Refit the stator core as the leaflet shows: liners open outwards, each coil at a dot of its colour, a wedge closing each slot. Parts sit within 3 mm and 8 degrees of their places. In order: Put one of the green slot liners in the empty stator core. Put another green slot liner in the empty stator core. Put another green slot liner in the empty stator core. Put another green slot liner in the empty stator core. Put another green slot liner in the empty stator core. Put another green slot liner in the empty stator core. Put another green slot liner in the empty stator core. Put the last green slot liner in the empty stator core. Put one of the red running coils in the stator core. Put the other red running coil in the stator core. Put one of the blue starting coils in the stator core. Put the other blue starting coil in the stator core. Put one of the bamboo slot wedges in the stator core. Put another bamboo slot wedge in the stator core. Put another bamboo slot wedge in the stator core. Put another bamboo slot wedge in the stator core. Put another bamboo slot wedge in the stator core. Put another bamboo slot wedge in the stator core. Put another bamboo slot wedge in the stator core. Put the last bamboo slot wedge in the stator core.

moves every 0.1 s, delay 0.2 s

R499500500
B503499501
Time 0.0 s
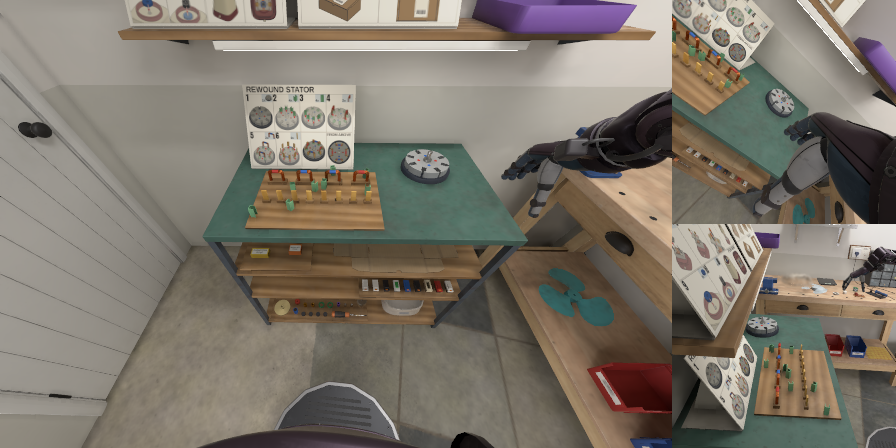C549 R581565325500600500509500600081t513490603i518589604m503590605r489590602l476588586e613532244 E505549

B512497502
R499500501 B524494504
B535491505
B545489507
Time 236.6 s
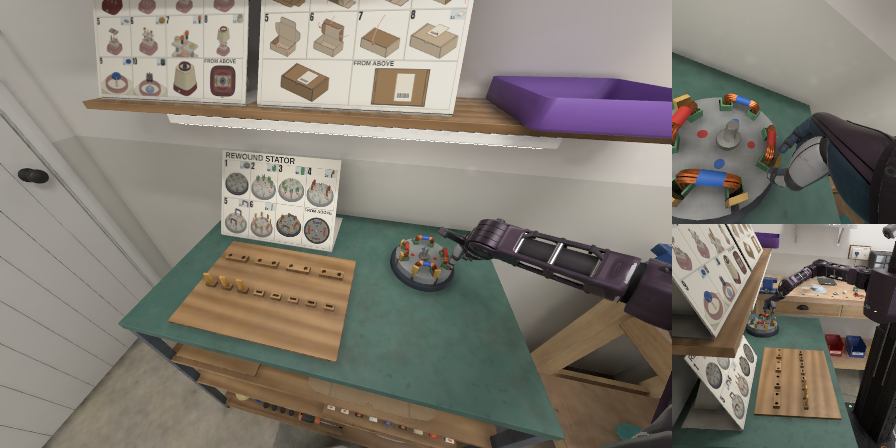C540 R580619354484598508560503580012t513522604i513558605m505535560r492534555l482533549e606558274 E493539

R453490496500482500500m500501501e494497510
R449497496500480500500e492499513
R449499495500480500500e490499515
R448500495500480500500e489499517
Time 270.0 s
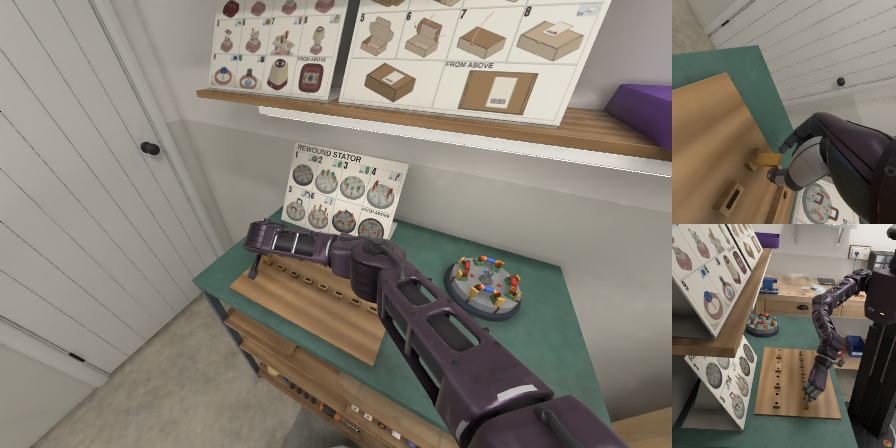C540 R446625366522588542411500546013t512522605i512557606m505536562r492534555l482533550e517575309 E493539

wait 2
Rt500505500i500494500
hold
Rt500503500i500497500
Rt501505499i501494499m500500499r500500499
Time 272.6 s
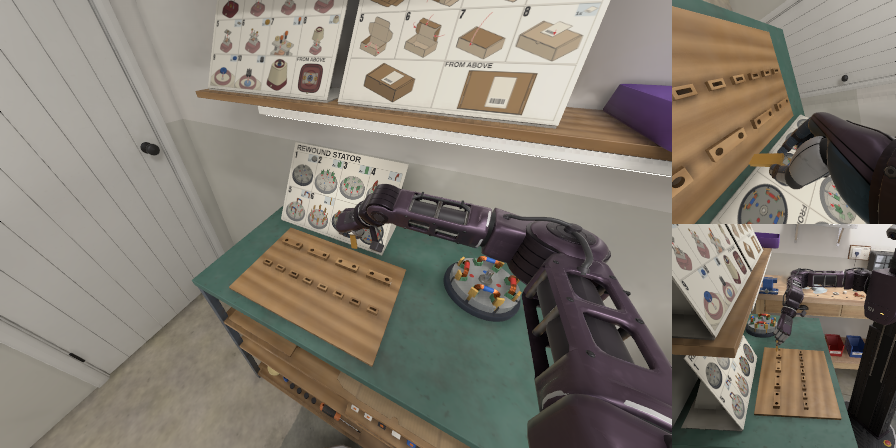C540 R514606365524588542406511532005t512526604i513551605m505537556r492535550l482535545e578561304 E493539

R555498498499497497500
R555498498499496497500
R554498498499496497500
R554498498499497497500
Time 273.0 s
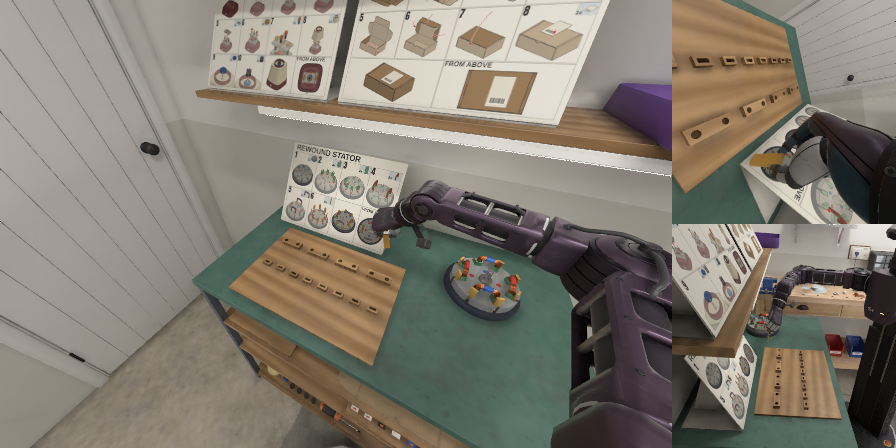C540 R537605364525587541405515526005t512526604i513551605m505537556r492535550l482535545e591560294 E493539

R555498498499497497500
R555497498500496497500
R555498498500496497500e513495483
R554498499500496497500
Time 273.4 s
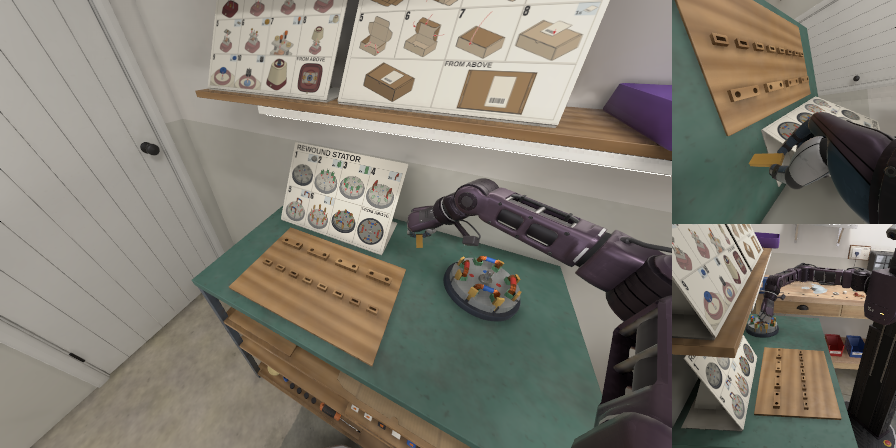C540 R560605364526587542404519521005t512526604i513551605m505537556r492535550l482535545e599560285 E493539

R554497499499496497500
R555498498499496497500
R553502498500497497500
R549508498500497497500
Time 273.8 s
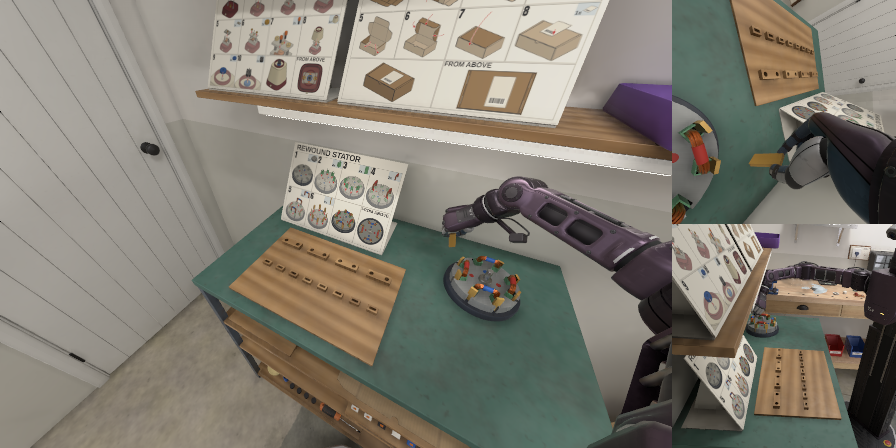C540 R583604363527586543404522515005t512526604i513551605m505537556r492535550l482535545e603559279 E493539

R536514499500498497500
R519517499
R505515499
Rt502506499
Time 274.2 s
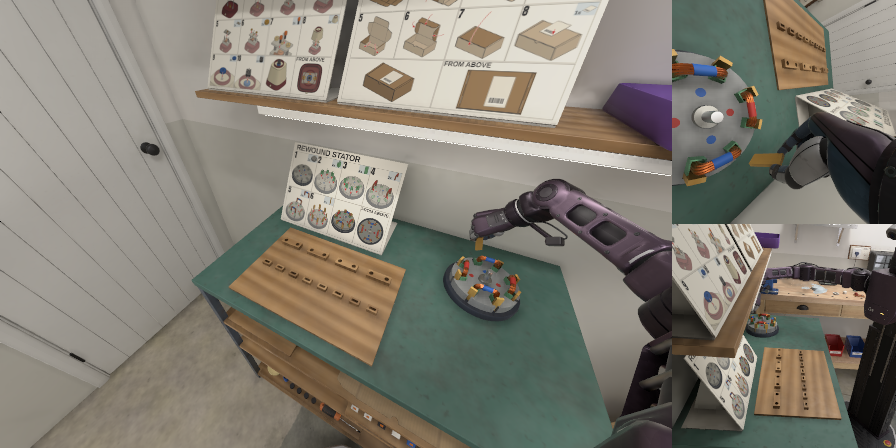C540 R600608363528586544404525512005t512526604i513551605m505537556r492535550l482535545e604560278 E493539

R498502499
hold
hold
hold
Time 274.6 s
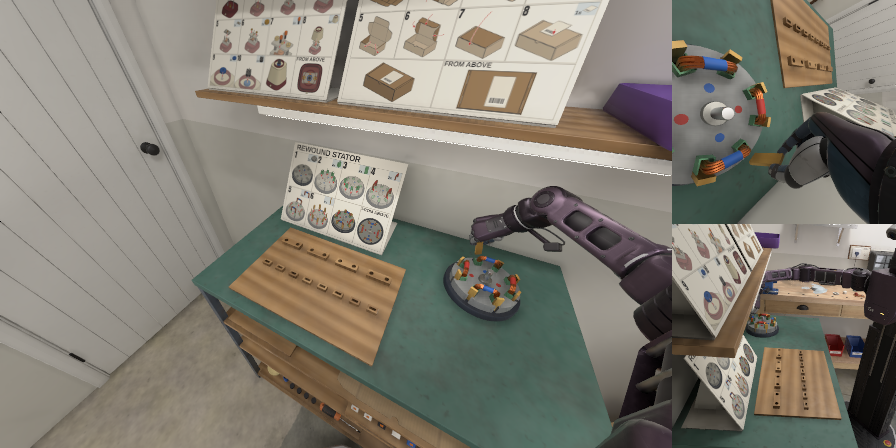C540 R601611363528585544404526512005t514526604i513551605m505537556r492535550l482535545e604562278 E493539

hold
hold
R498498500
hold
Rt499506498
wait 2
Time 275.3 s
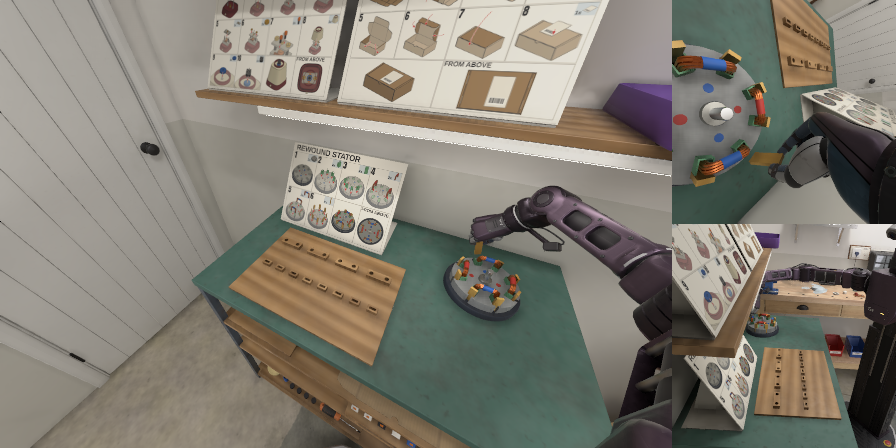C540 R601611363528585544404526512005t514526604i513551605m505537556r492535550l482535545e604562278 E493539

R499501499499499498500
R499503499498499497500
R499504499
R499506498500500499500
